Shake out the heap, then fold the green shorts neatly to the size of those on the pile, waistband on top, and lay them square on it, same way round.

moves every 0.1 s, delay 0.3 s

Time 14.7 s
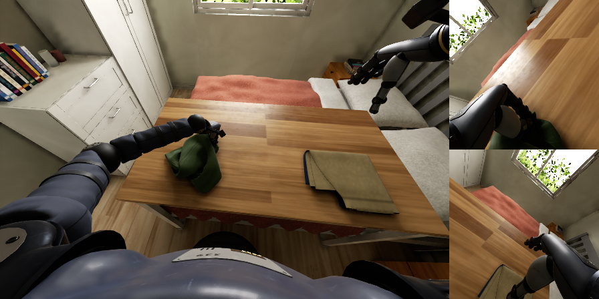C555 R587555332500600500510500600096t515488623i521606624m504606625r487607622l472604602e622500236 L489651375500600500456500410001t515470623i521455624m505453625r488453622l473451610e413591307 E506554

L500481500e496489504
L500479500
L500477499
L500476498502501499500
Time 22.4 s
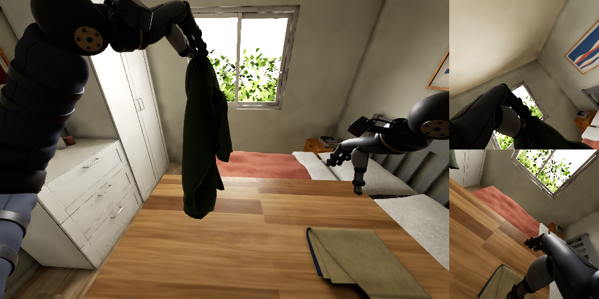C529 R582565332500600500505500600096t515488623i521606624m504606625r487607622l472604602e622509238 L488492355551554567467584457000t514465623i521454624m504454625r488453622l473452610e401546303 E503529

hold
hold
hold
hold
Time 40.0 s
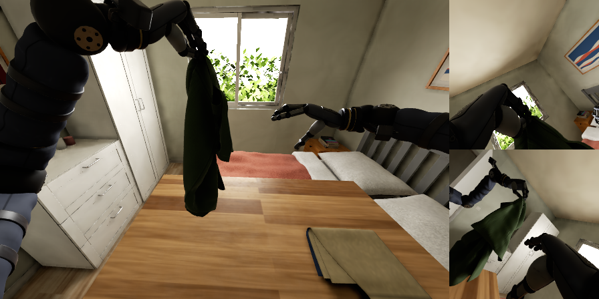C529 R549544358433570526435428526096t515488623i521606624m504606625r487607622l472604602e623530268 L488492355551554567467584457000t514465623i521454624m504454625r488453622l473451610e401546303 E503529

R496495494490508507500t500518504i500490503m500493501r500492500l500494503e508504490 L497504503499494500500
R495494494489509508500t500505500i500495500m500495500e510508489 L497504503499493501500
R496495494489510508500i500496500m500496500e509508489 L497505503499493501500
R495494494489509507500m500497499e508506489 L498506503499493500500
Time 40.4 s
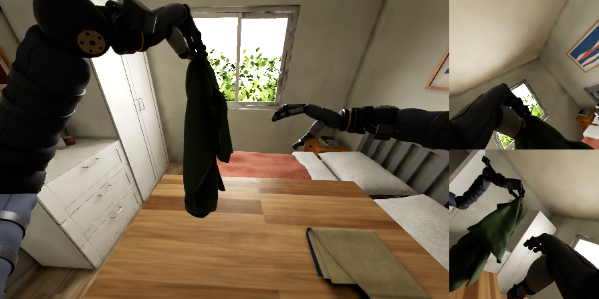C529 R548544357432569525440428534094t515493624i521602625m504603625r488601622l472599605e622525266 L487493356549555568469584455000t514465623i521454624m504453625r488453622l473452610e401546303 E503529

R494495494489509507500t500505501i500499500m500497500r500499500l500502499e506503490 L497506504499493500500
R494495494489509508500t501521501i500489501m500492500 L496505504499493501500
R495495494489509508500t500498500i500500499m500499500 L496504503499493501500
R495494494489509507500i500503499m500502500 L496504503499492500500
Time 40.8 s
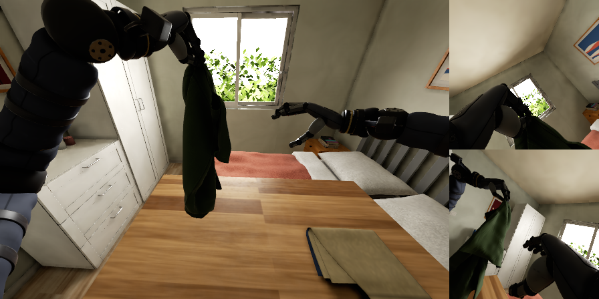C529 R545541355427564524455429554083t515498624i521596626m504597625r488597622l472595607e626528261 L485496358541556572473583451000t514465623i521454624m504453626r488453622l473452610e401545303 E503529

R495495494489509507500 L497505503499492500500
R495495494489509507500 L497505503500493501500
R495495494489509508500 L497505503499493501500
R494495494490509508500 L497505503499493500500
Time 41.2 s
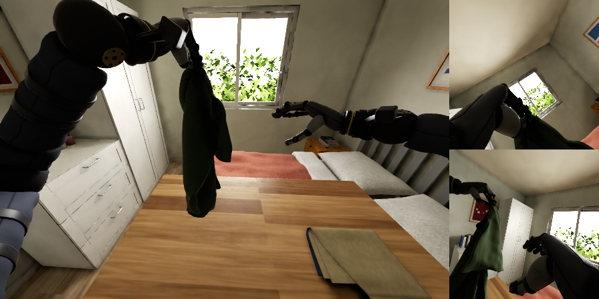C529 R543539352424560524471435571079t515500625i521595625m504595625r488597622l473595607e627526257 L484498360532557575479582447000t514465623i521454624m504453626r488453622l473452610e402544304 E503529

R494495494489509507500 L497505504499493500500
R494495494489509507500 L496506504499493501500
R494495494491508506500 L496504503499494501500
R496497496493506505500 L498502502500496500500
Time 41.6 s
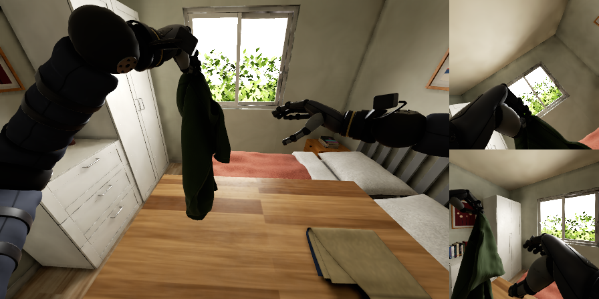C529 R541536350420554525490446583083t515498625i521595625m504596625r488597622l473595607e626522253 L482501362524558578484581444000t514464622i521454624m504453626r488453622l473452610e403544305 E503529

R498498497495504503500 L499502501500497500500
R498497498496503503500 L499502501499497500500
R498497498496503503500 L499502501500497500500
R497498496494505504500e499497497 L498502501500496500500
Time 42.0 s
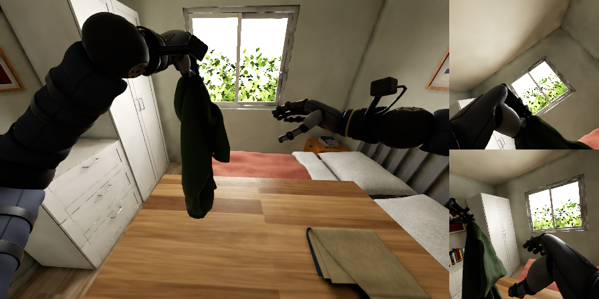C529 R539535348418551527504457590083t515498625i521595625m504596625r488597622l473595607e624516249 L480503363517559579488581442000t514464622i521454624m504453626r488453622l473452610e405543305 E503529

R496497495491507505500e502502498 L498504502499495500500
R494496493488509507500e505507500 L498504503499494501500
R494497491487510508500e506510502 L497505504499493501500
R495496493488509508500e505508503 L497505504499493500500
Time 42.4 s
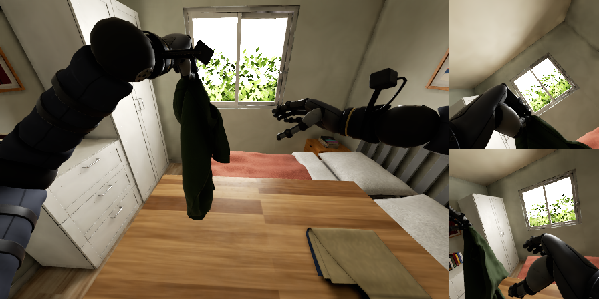C529 R538533348417548529511463592083t515498625i521595625m504596625r488597622l473595607e623513248 L479504364513560579492580441000t514464622i521454624m504453626r488453622l473452610e406543306 E503529

R495494494489509508500e502505504 L497505504499493500500
R493495494489509508500e500503505 L497505504499493501500
R493495494489509508500e499501505 L496505504499492501500
R495496495491507506500e498500505 L497504503499494500500
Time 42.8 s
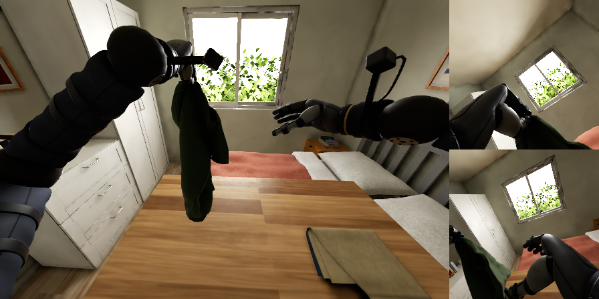C529 R535531345416544532528483595083t515498625i521595625m504596625r488597622l473595607e625517248 L478507366505561579497579439000t514464622i521453624m504453626r488453622l473452610e407543307 E503529

L499502501500497500500
hold
R500499499500500500500
hold
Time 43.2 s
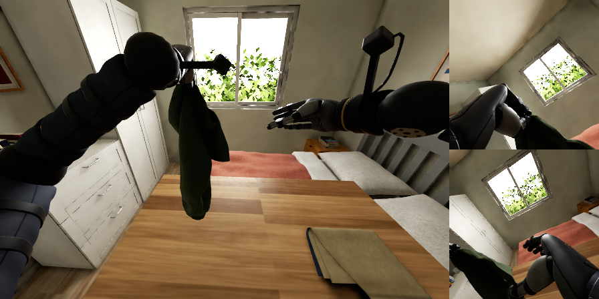C529 R533529343416541536540500592083t515498625i521595625m504596625r488597622l473595607e624517250 L476509368497562578503578438000t514464622i521454624m504453626r488453622l473452610e410541307 E503529

hold
hold
hold
hold
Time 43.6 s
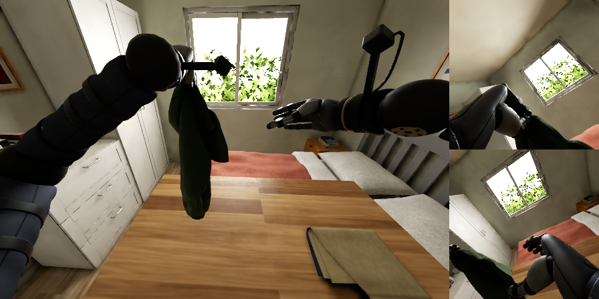C529 R533529343416541536540500592083t515498625i521595625m504596625r488597622l473595607e624517250 L476509368496562578503578438000t514464622i521454624m504453626r488453622l473452610e410542308 E503529

hold
hold
hold
hold
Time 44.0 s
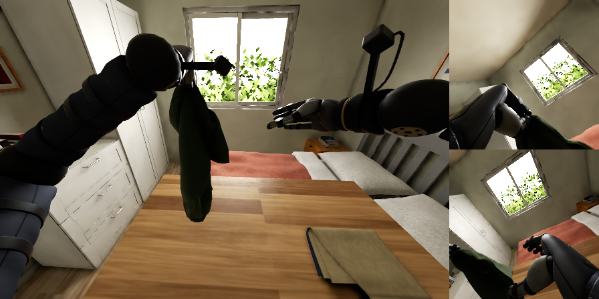C529 R533529343416541536540500592083t515498625i521595625m504596625r488597622l473595607e624517250 L476509368496562578503578438000t514464622i521454624m504453626r488453622l473452610e410542308 E503529

hold
hold
hold
hold
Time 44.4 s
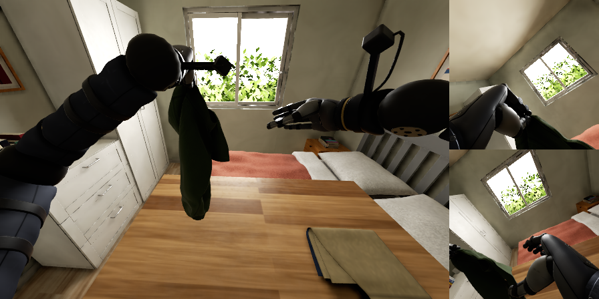C529 R533529343416541536540500592083t515498625i521595625m504596625r488597622l473595607e624517250 L476509368496562578503578438000t514464622i521454624m504453626r488453622l473451610e410542308 E503529

hold
hold
hold
hold
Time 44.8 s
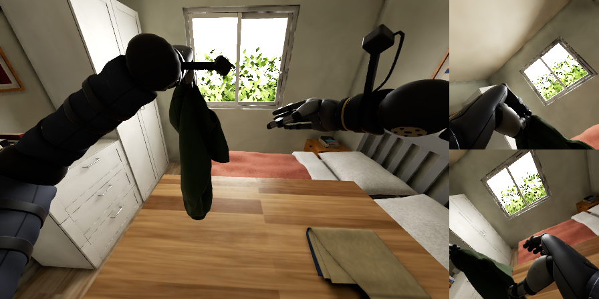C529 R533529343416541536540500592083t515498625i521595625m504596625r488597622l473595607e624517250 L476509368496562578503578438000t514464622i521454624m504453626r488453622l473452610e410542308 E503529

hold
hold
hold
hold
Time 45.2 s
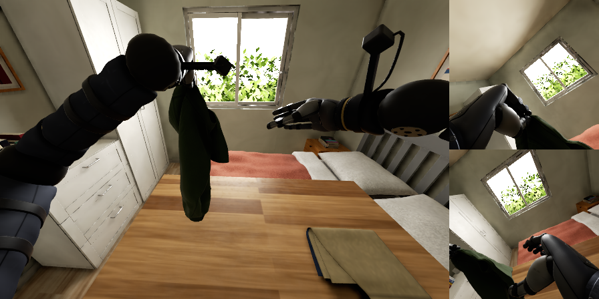C529 R533529343416541536540500592083t515498625i521595625m504596625r488597622l473595607e624517250 L476509368496562578503578438000t514464622i521454624m504453626r488453622l473452610e410542308 E503529

hold
hold
hold
hold
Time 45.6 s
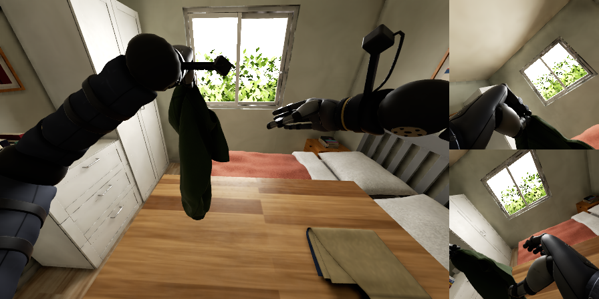C529 R533529343416541536540500592083t515498625i521595625m504596625r488597622l473595607e624517250 L476509368496562578503578438000t514464622i521454624m504453626r488453622l473452610e410542308 E503529

hold
hold
hold
hold
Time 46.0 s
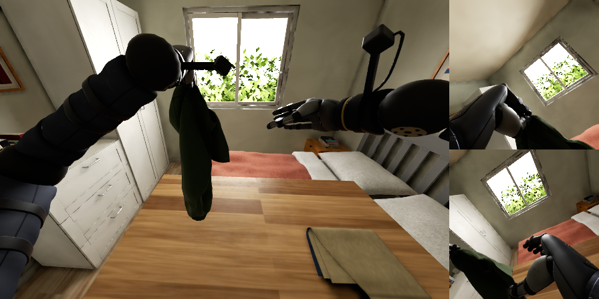C529 R533529343416541536540500592083t515498625i521595625m504596625r488597622l473595607e624517250 L476509368496562578503578438000t514464622i521454624m504453626r488453622l473452610e410542308 E503529

hold
hold
hold
hold
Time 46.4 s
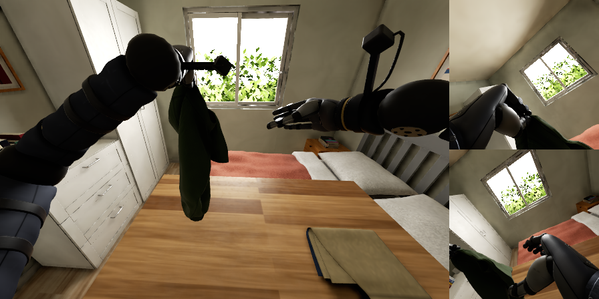C529 R533529343416541536540500592083t515498625i521595625m504596625r488597622l473595607e624517250 L476509368496562578503578438000t514464622i521454624m504453626r488453622l473452610e410542308 E503529

hold
hold
hold
hold
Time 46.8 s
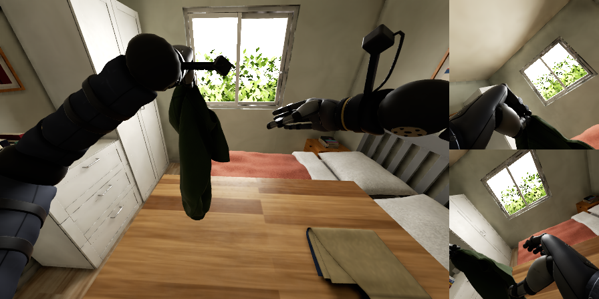C529 R533529343416541536540500592083t515498625i521595625m504596625r488597622l473595607e624517250 L476509368496562578503578438000t514464622i521454624m504453626r488453622l473452610e410542308 E503529

hold
hold
hold
hold
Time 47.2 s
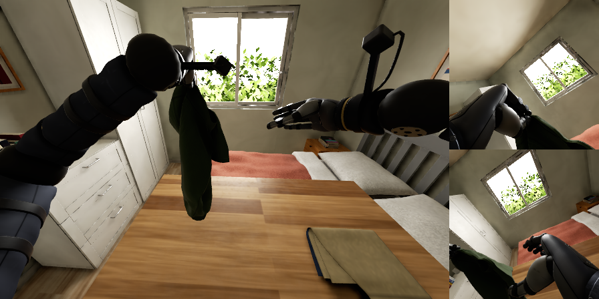C529 R533529343416541536540500592083t515498625i521595625m504596625r488597622l473595607e624517250 L476509368496562578503578438000t514464622i521454624m504453626r488453622l473451610e410542308 E503529

hold
hold
hold
hold
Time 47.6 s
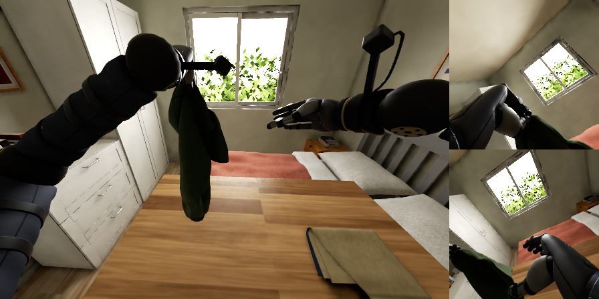C529 R533529343416541536540500592083t515498625i521595625m504596625r488597622l473595607e624517250 L476509368496562578503578438000t514464622i521454624m504453626r488453622l473452610e410542308 E503529

hold
hold
hold
hold
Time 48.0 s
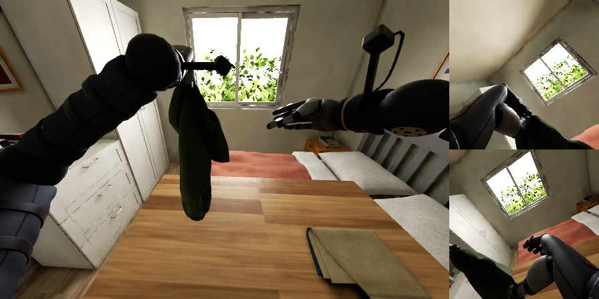C529 R533529343416541536540500592083t515498625i521595625m504596625r488597622l473595607e624517250 L476509368496562578503578438000t514464622i521454624m504453626r488453622l473452610e410542308 E503529

hold
hold
hold
hold
hold
